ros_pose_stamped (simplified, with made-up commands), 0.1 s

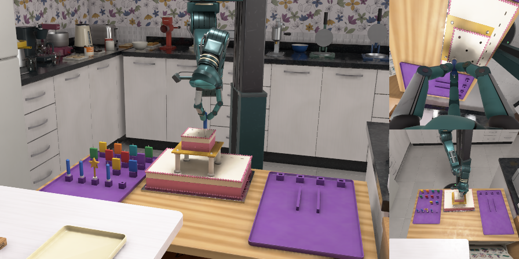R 141 531 260, 0 0 -100, -61 -79 0, 7, tips 0 -11 151, 10 6 152, -10 6 151. Base. Camera 347 1959 653, -11 -95 -29, -99 12 1
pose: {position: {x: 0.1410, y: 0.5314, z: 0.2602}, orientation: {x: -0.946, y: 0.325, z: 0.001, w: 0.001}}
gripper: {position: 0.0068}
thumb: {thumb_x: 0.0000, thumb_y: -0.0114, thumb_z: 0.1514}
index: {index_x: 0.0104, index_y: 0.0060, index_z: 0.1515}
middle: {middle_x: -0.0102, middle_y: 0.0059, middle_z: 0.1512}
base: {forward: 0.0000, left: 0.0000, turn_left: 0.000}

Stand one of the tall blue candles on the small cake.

pose: {position: {x: 0.1404, y: 0.5312, z: 0.2525}, orientation: {x: -0.946, y: 0.325, z: -0.003, w: -0.001}}
gripper: {position: 0.0000}
thumb: {thumb_x: 0.0000, thumb_y: -0.0033, thumb_z: 0.1473}
index: {index_x: -0.0007, index_y: -0.0011, index_z: 0.1446}
middle: {middle_x: 0.0010, middle_y: -0.0002, middle_z: 0.1450}
